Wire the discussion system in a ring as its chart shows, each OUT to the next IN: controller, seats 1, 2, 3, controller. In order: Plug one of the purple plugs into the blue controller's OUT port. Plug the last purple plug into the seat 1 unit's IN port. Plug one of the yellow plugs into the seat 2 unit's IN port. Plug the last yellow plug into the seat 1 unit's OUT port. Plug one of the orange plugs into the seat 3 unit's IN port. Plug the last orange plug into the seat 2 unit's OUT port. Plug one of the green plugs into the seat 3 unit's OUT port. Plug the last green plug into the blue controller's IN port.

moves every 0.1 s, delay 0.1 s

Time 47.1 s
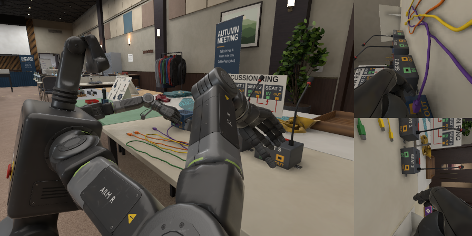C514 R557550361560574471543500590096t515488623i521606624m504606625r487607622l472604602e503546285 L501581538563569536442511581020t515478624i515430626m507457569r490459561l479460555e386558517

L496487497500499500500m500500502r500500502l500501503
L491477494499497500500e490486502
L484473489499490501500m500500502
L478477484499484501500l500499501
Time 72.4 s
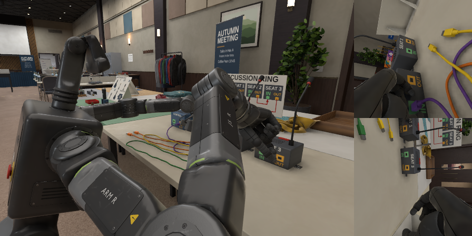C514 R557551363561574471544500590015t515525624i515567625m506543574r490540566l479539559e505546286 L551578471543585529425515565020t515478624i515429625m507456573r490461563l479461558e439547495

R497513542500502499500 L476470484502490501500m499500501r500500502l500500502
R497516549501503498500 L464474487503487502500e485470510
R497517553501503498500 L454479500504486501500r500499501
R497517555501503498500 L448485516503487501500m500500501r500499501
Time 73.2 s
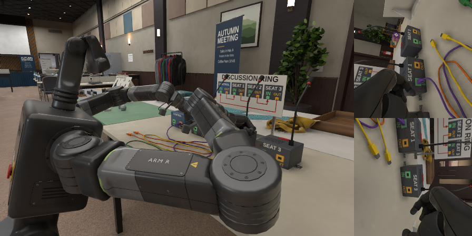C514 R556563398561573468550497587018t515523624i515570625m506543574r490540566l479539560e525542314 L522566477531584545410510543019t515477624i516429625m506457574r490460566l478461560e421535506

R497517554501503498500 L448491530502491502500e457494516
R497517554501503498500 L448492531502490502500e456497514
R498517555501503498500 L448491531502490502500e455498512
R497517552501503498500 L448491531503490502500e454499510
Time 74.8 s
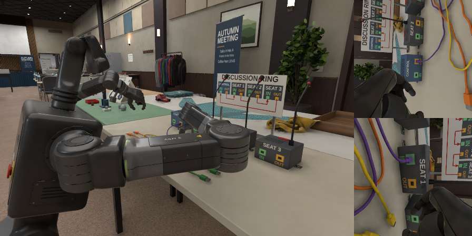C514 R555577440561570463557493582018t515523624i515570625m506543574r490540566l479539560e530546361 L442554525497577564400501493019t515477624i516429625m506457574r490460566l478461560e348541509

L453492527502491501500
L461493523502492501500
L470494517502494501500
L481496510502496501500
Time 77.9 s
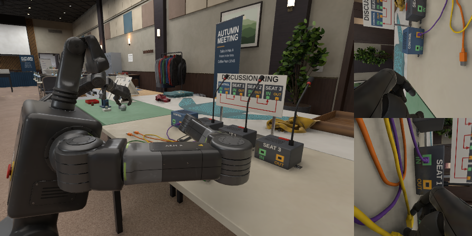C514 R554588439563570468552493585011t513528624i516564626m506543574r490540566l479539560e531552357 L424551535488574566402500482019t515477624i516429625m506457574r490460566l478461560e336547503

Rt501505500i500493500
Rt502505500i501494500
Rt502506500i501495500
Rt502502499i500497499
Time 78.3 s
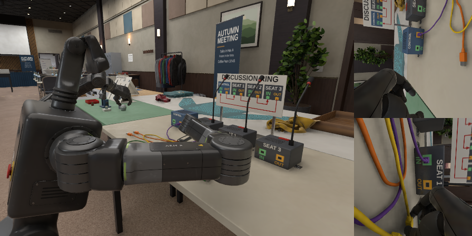C514 R554588439563570468551493585005t513531625i516558626m506543574r490540566l479539560e531552357 L424551535488574566402500482019t515477624i516429625m506457574r490460566l478461560e336547503

Rt502509497i501490496m500501499r500500499l500500499
Rt503516495i502484494m500500497r500500497l501500497
R500498499t503513496i502489496
R500491499t502510497i501492497m500500497r500500497e500493500
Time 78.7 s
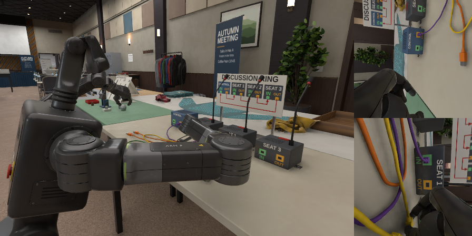C514 R554588439563570468551493585003t513531624i516556625m506543572r490540563l479539558e531552357 L424551535488574566402500482019t515477624i516429625m506457574r490460566l478461560e336547503

R500482499m500500497r500500497l501500497
R500473498m500500497
R499472498m500500497r500500497
R500480498m500500497r500500497l500500498
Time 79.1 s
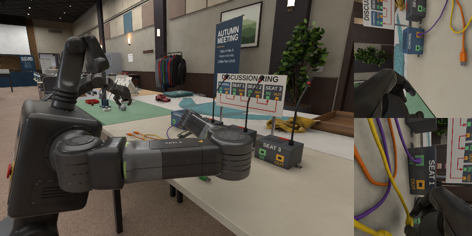C514 R554582439563570468551493586004t514532624i516557625m506544569r491540561l480539555e531549357 L424551535488574566402500482019t515477624i516429625m506457574r490460566l478461560e336547503

R500490499
Rm500500497r500501497l500500498
hold
hold
Rm500501498r499501499l500501499
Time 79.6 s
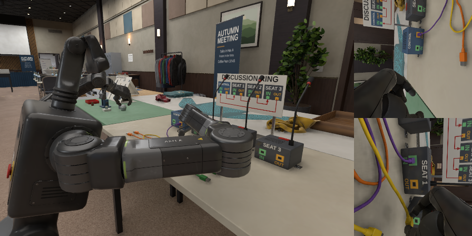C514 R554578439563570468551493585004t514532624i516557625m506544565r491541557l479539552e531547357 L424551535488574566402500482019t515477624i516429625m506457574r490460566l478461560e336547503

Rt502510497i502491497
R499498500500496500500t502514496i502487495r499502499
R498498501500492499500m500500499l500501499
R497497502500487499500
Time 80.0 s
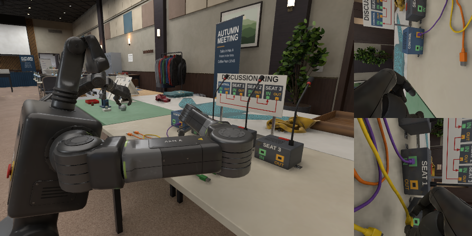C514 R554578440565570470548493588004t514532624i516557625m506545563r490542556l479541552e531547356 L424551535488574566402500482019t515477624i516429625m506457574r490460566l478461560e336547503

R496496503500484499500t502515496l500501499
R496496504501482499500e501498481
R496496504501482499500
R496496504500482500500t503515495i503486495
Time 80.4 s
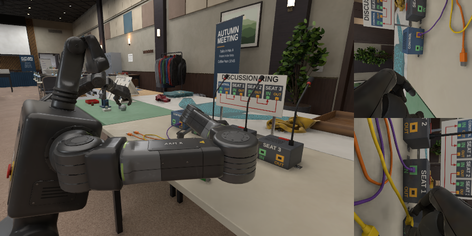C514 R553577442571569486527492596004t513532624i516557625m506545563r490543556l478542551e532546349 L424551535488574566402500482019t515477624i516429625m506457574r490460566l478461560e336547503

R496495504500482500500i502487495
R496496504500482499500
R497496503501482499500i502485494
R497496503501481499500t502514496i502486495
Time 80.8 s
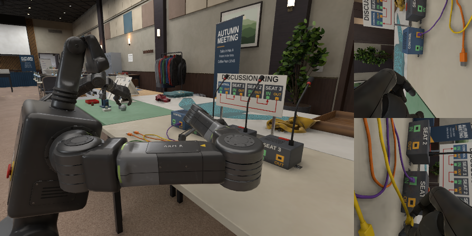C514 R552576445573569500507492599003t514532624i516557625m506545563r490543556l478542551e532547344 L424551535488574566402500482019t515477624i516429625m506457574r490460566l478461560e336547503

R497496503501482500500t503515496i503485495
R497497504500482500500t502514496i502486495
R497497504500482500500
R497496504500482499500
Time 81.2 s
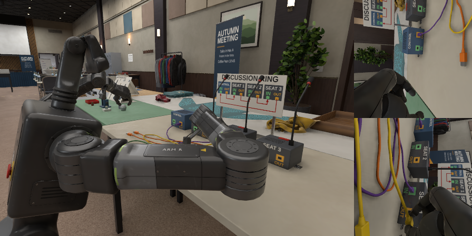C514 R551575447571568517484492598003t514532624i516557626m506545563r490543556l478542551e531547338 L424551535488574566402500482019t515477624i516429625m506457574r490460566l478461560e336547503

R496496505500482499500t503515495i503485494
R492496511500482499500t502514496i502486495e500493500
R485497520500482500500e501492510
R477498532501485500500e502494525
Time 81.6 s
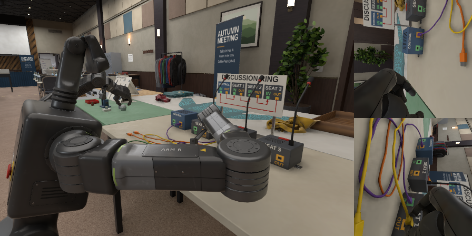C514 R547574452565567535459493591004t514532624i516557626m506545563r490543556l478542551e531545336 L424551535488574566402500482019t515477624i516429625m506457574r490460566l478461560e336547503

R469499541501489500500
R465501545500493500500
R464501546500495499500
R464501547500495499500
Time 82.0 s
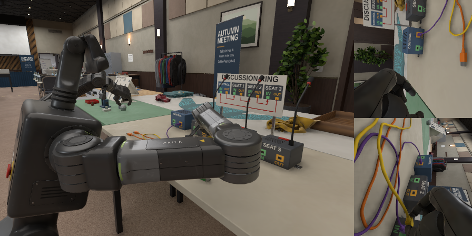C514 R535574469561567543448493585004t513532624i516557626m506545563r490543556l478542551e531544352 L424551535488574566402500482019t515477624i516429625m506457574r490460566l478461560e336546503

R464501546501495500500e494500550
R464501546501495500500
R465501546501495500500t503517494i503484493
R466501547500496499500t503514496i502487495
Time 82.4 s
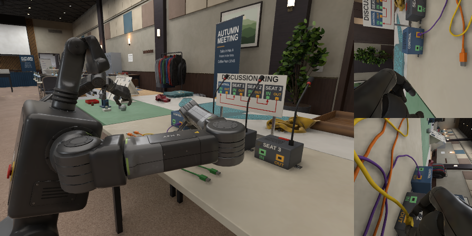C514 R522575487558567547443493582003t513532624i516557625m506545563r490543556l478542551e528545370 L424551535488574566402500482019t515477624i516429625m506457574r490460566l478461560e336547503

R468502546500496500500t503516495i502486494
R479506543500496500500t504519494i503483493
R495509536501497500500t504522492i504480491e483504533
R508511527t505525490i505477489e487504523
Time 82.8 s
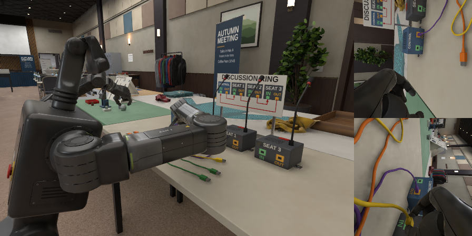C514 R513577504556567549439493579003t513532624i516556625m506545563r490543556l478542551e521546386 L424551535488575566402500481019t515477624i516429625m506457574r490460566l478461560e336547503

R513509519t505528489i505474488
R511506510t506530487i506472486
R506502503t505529488i505473487
Rt504521493i503481492r500501499
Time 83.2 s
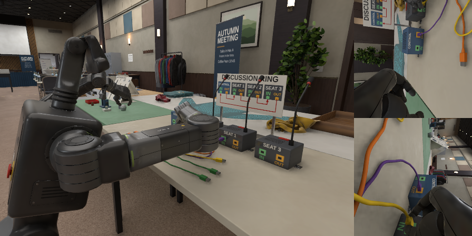C514 R517580510556567549439493579003t513533624i516556625m506545563r490543556l478542551e519547390 L424551535488574566402500482019t515477624i516429625m506457574r490460566l478461560e336547503

Rt503514496i502487495m500501499
Rt504514496
hold
Ri502487495
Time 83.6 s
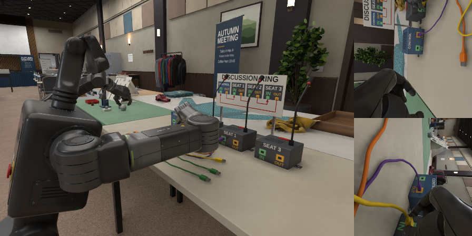C514 R517580510556567550439493579004t513532624i516556625m506546562r490544555l478542551e519547390 L424551535488574566402500482019t515477624i516429625m506457574r490460566l478461560e336547503

hold
hold
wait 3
R499499499499501500500
R499499500498502501500
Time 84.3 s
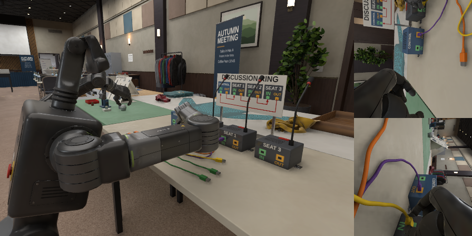C514 R517580509556567550439493579004t514532624i516556625m506546562r490544555l478542551e519547390 L424551535488574566402500482019t515477624i516429625m506457574r490460566l478461560e336547503

R499498501497502502500
R501498502498502502500
R501499502
R502500503499501500500
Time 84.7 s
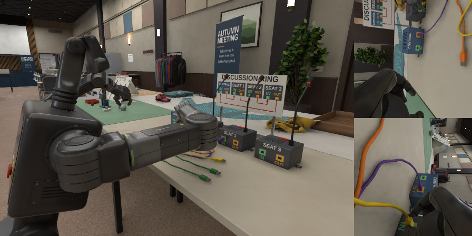C514 R517580510556569546441494580004t514532624i516556625m506546562r490544555l478542551e518546392 L424551535488574566402500482019t515477624i516429625m506457574r490460566l478461560e336547503

R503500502
R503499502
R504498502
R503498502
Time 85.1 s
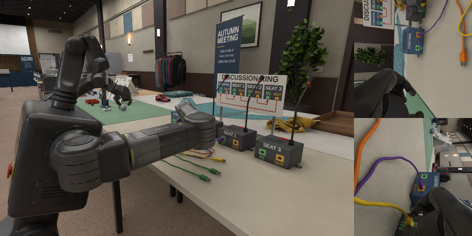C514 R518581512556570545441495581004t514532624i516556625m506546562r490544555l478542551e517546394 L424551535488574566402500482019t515477624i516429625m506457574r490460566l478461560e336547503

R504498501501500500500t502517495i503486495m500499501
Rt501520493i503483493
Rt500523491i504480491
Rt500525490i504476489
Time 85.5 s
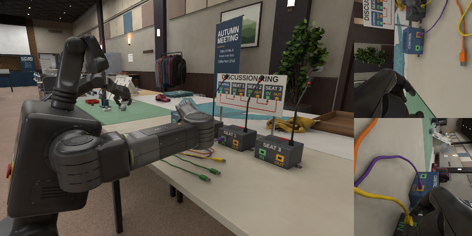C514 R518581512556570546441494581003t517533624i516557626m506545563r490544555l478542551e516547394 L424551535488574566402500482019t515477624i516429625m506457574r490460566l478461560e336547503

Rt500527489i505473487
Rt500529487i506470485
R502499499496500497500
R501499499493500494500
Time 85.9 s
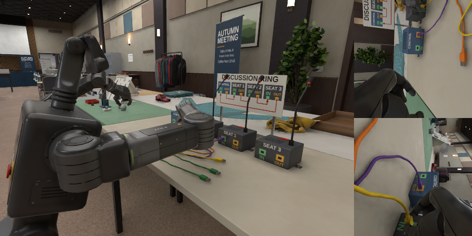C514 R518581512556570546441494581002t516534624i516557626m506545563r490544555l478542551e516546395 L424551535488574566402500482019t515477624i516429625m506457574r490460566l478461560e336547503

R502498500493500494500
R503498500
R505498501
hold
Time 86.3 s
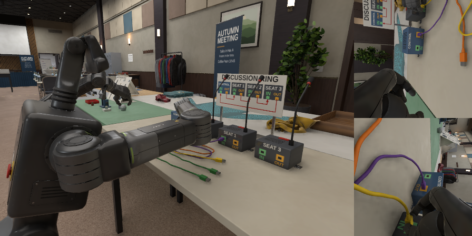C514 R518581512559570541441503581002t516534624i516557626m506545563r490544555l478542551e514544397 L424551535488574566402500482019t515477624i516429625m506457574r490460566l478461560e336547503

hold
R506499500t499527488
hold
hold
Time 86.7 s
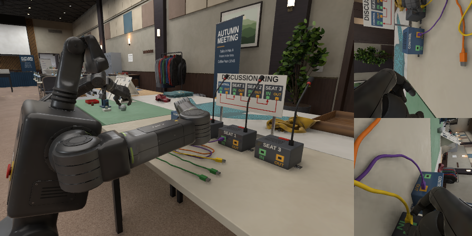C514 R518581513559570540441503581002t517535624i516558626m506545563r490544555l478542551e514544397 L424551535488574566402500482019t515477624i516429625m506457574r490460566l478461560e336546503

hold
R502499498
R499499497
R497499496t498527488i506469483
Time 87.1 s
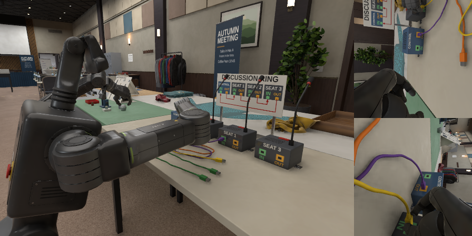C514 R518581513559570540441503581002t517534624i516558626m506545563r490544555l478542551e514544397 L424551535488574566402500482019t515477624i516429625m506457574r490460566l478461560e336546503

R495498495
R495498496t501524490i505472485
Rt504521493i504477490
Rt508513497i502486495m500501499
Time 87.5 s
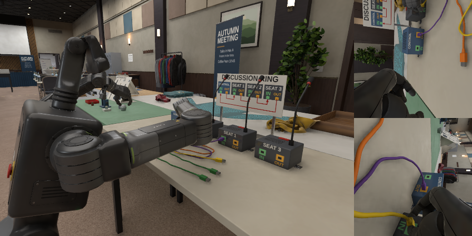C514 R517581511560569540441503581001t507534623i517555625m506545563r490544555l478542551e515544396 L424551535488574566402500482019t515477624i516429625m506457574r490460566l478461560e336547503

Rt511512497i501489496
hold
Rt509515496
hold
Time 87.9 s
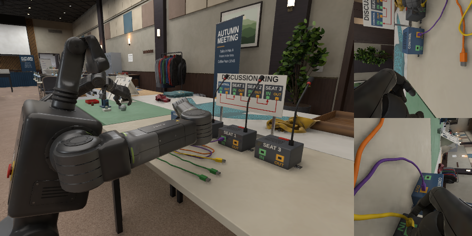C514 R517581512560569540441503581004t511532624i516556625m506546562r490544555l478542551e515544396 L424551535488574566402500482019t515477624i516429625m506457574r490460566l478461560e336547503

R498498497
R496499495
R496499495
hold
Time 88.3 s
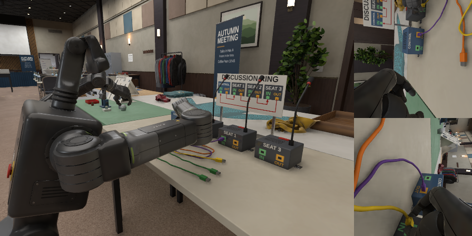C514 R516581511560569541441503581004t513532624i516556625m506546562r490544555l478542551e515544396 L424551535488574566402500482019t515477624i516429625m506457574r490460566l478461560e336547503

hold
R500498499
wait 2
R500498498502500502500
R501498497504501504500
